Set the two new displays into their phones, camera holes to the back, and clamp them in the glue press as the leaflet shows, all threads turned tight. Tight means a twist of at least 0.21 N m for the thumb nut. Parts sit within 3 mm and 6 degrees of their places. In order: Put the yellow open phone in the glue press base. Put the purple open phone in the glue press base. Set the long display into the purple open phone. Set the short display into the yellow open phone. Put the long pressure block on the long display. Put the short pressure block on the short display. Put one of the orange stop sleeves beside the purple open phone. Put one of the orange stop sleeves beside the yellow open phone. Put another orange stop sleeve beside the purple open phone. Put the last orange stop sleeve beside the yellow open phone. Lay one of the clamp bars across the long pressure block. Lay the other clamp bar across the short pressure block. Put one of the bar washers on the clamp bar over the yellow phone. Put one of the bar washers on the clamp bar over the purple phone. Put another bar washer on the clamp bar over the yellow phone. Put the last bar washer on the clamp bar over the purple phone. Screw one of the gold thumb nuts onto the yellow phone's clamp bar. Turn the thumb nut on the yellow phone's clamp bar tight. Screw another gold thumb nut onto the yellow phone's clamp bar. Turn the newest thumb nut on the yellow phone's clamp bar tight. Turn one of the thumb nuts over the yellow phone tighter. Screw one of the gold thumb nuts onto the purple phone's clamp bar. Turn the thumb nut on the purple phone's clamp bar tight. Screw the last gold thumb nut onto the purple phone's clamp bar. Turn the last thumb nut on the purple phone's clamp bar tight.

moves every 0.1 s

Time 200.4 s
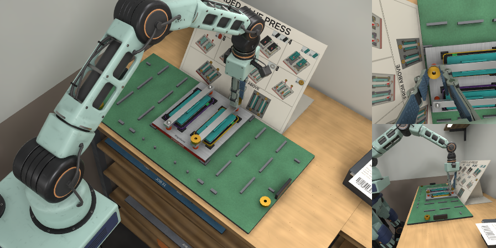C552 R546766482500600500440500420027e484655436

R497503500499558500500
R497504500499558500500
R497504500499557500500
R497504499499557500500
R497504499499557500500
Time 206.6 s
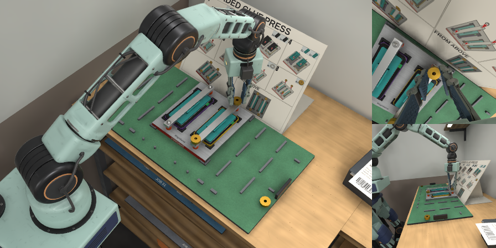C552 R546767482499600500600501507027e497655423

R498501500499559500500
R498501500499559500500
R498501500499559500500
R498502500499559500500
R498502500499559500500
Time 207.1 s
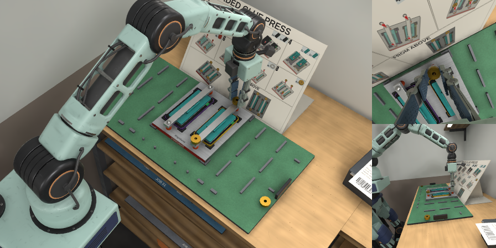C552 R546767482500600500550500413027e491654429

R497502500499559500500
R497502500499559500500
R497502500499559500500
R497502500499559500500
R497502500499559501500
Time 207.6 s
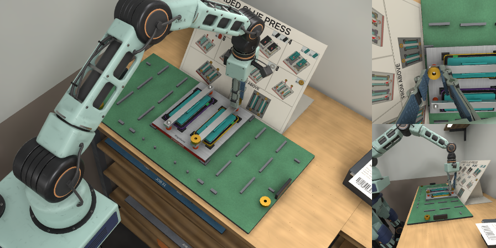C552 R546767482500600500444500417027e484655436

R497503500499559501500
R497503500499559500500
R497503500499559500500
R497503500499560500500
R497503500499560500500
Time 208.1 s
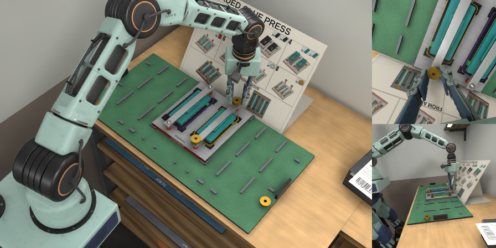C552 R546767482500600500401500516027e478658443

R497503500499558500500
R497503500499555500500
R497503500499534500500
R497503500499512501500
hold
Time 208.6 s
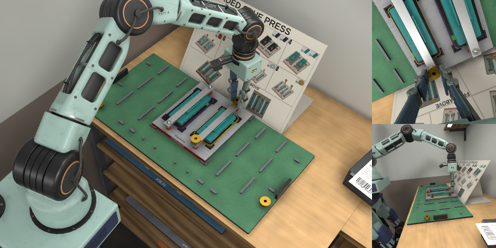C552 R546767482500600500439500579027e475662447

hold
hold
hold
R500500500500500500500
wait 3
R498501500499473501510
R497503500499449501500
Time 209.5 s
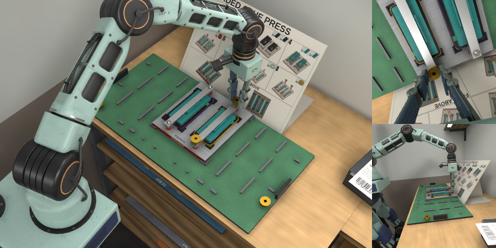C552 R546767482500600499428500570027e476661446

R497503500500441501500
R499500500501440501500
R501499500501441501500
R501499500500441500500
R500500500500440500500
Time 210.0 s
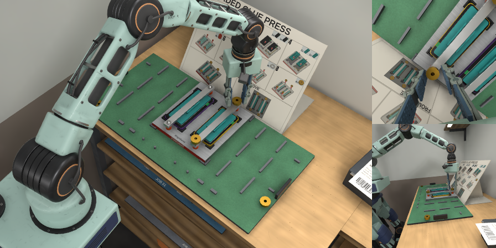C552 R545767482500600499406500466037e481657440

R500500500501440501500
R501500500501441501500
R501500500500442500500
R500499500500441500500
R500499500500441501500
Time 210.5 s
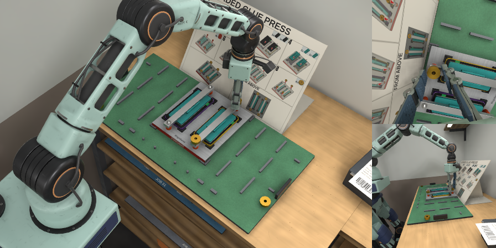C552 R545767482500600499491499400037e487655434

R501500500500441501500
R500500500501441501500
R500500500501441501500
R500499500500442500500
R500500500500441500500
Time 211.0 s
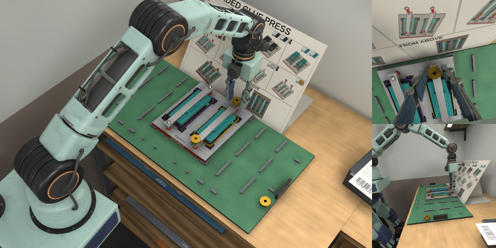C552 R545767482499600499586500449037e494654427

R500500500500441501500
R501500500500441501500
R501500500501442500500
R500500500501441500500
R500500500500441500500
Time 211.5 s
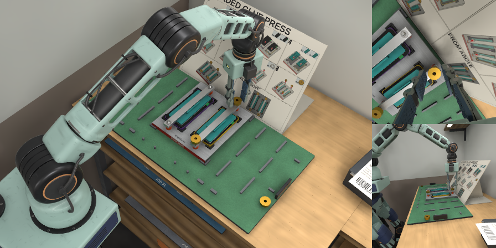C552 R545767482499600499589501546037e500656421

R500500500500442500500
R500500500500442500500
R500500500500441500500
R501500500500441500500
R500500499500441501500
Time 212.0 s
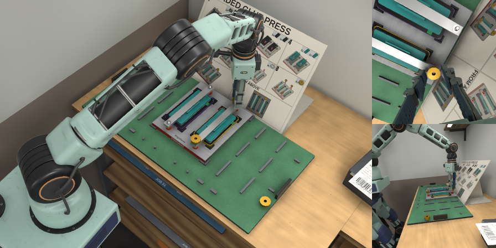C552 R545767482500600499487501599037e505659415

R500500499500445501500
R501500500501466500500
R500500501501488500500
R500500500500498500500
hold
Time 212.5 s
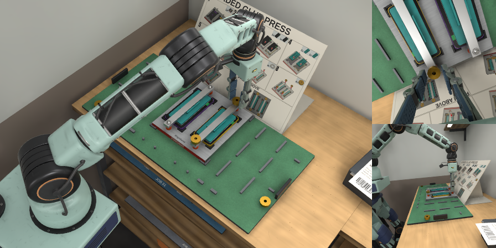C552 R545767482499600499437500578037e508661412

R500500500500501500483
hold
R500500500500505500500
R500500500500526500500
R500500500500547500500
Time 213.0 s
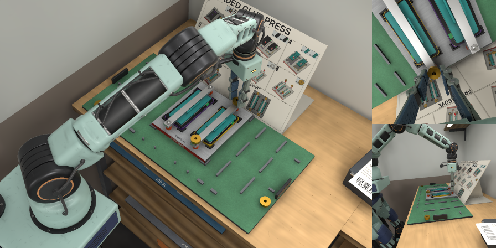C552 R545767482499600499452500588029e507660413

R500501500500557500500
R499501500499559500500
R499501500499558500500
R499501500499558500500
R499501500499559500500
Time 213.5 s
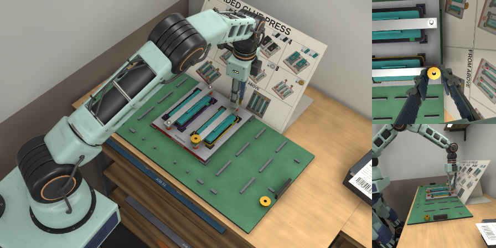C552 R546767482499600499557501582029e502657419

R499501500499559500500
R499501500499559500500
R499501501499559500500
R498501501500559500500
R498501500500559500500
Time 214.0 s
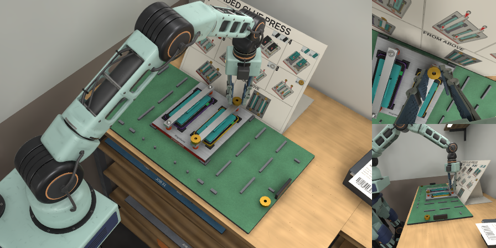C552 R546767482499600500599501485029e495655425

R498502500499559500500
R498502501499558500500
R498502501499559500500
R498502500500559500500
R498502500500559500500
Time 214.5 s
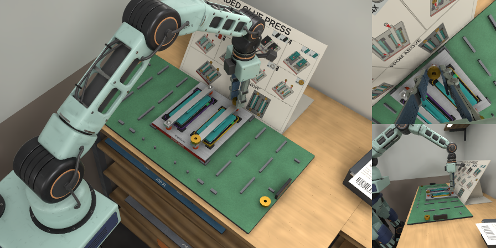C552 R546767482500600500529500404029e489654432

R498502500499559500500
R498502500499559500500
R497502500499558500500
R497502500500559500500
R497503500500559500500
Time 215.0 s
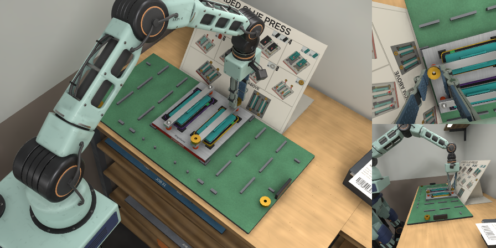C552 R546767482500600500427500432029e482656438

R497503500499559500500
R497503500499559500500
R497503500499559500500
R497503500499560500500
R497503499499558501500
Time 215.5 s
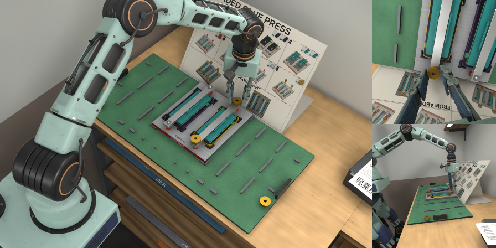C552 R546767482500600500407500538029e477660445

R496503499499554500500
R496503499499534500500
R496503500499512501500
R497503500
R498503501500499501490
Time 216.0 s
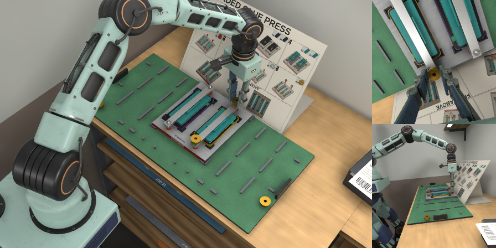C552 R546767482500600499439501579027e474662447

hold
R500500500500500500500
hold
hold
hold
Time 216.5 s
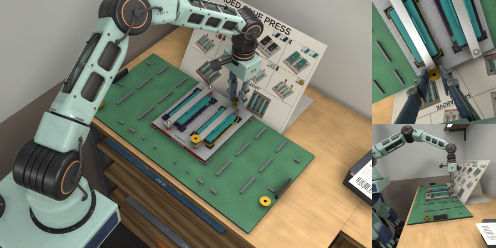C552 R546767482500600499439501580027e474662447

R499501501500474501510
R499502501500449501500
R499502502501440501500
R500501500501440501500
R500500499500440500500
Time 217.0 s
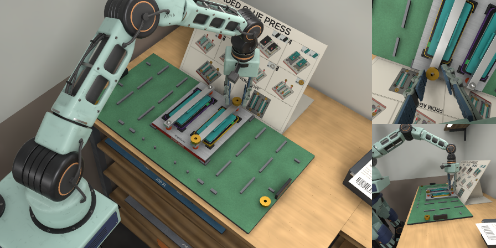C552 R545768482500600499400500498037e478659443

R500499500500441500500
R500499501501441501500
R501500500501440501500
R501500500500441501500
R500499500500441500500
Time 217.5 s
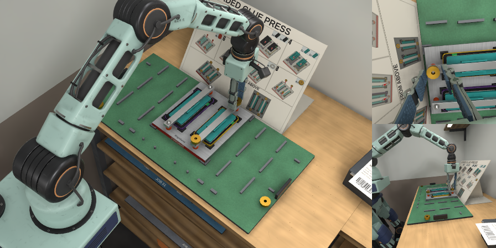C552 R545768482500600499449499414037e484656437

R501500500501442500500
R501500500501441501500
R500500500500440501500
R500499500500441500500
R500499500500441500500
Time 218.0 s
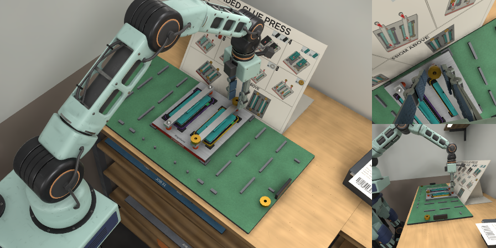C552 R545768482500600500564500423037e490654430

R500500500500441501500
R500500500500441501500
R501500500501441501500
R500500500501441500500
R500500500500442500500
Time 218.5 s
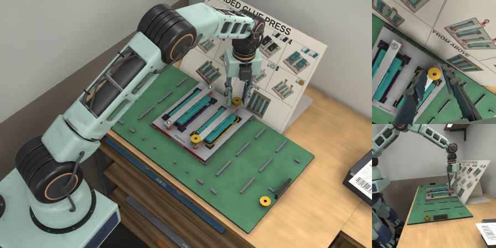C552 R545768482499600500597501525037e497655423

R500500500500441500500
R501500500500441500500
R501500499500442500500
R500500500500442501500
R500500500500441501500
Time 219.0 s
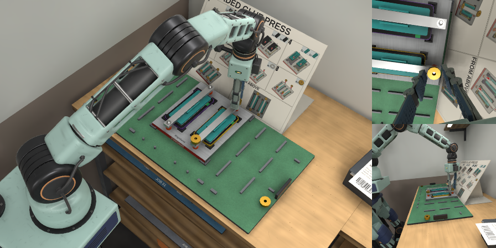C552 R545768482499600498520502598037e503658418

R500500500501441500500
R500500499501440500500
R500500500500445500500
R501500500500466500500
hold
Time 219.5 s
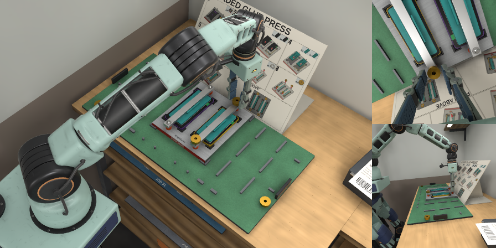C552 R545768482500600499438501578037e508661413

hold
hold
R500500500500501500463
R500500500500505500500
R500500500500525500500
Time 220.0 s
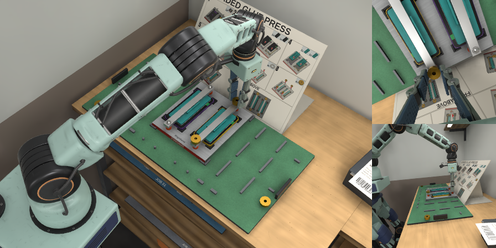C552 R545768482499600499444501583029e508660413

R500500500500546500500
R500500500500555500500
R499501500500557500500
R499501500499558500500
R499501500499558500500
